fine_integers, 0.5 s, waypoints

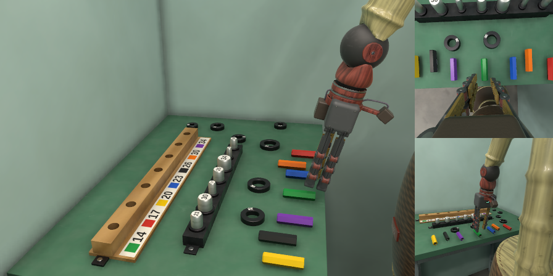R 383 45 865, 21 0 -98, 0 -100 0, 35. Camera 419 789 1268, 24 -88 -40, -97 -25 -3
38264,4472,86511,31236,-11,3356,3474

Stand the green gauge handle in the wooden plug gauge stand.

39268,4197,82425,31193,-2,3428,1472
